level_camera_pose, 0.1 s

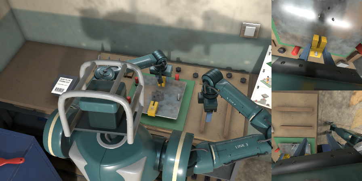R 206 1058 768, 0 100 0, -5 0 -100, 64. L 35 1205 1111, 8 96 25, -96 0 30, 41. Base. Camera 1280, -7 76 65, 100 9 0
R551765442500600500495500400064 L509801528508596525404500530041 B500500500

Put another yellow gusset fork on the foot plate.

L509802528508597525405500530048
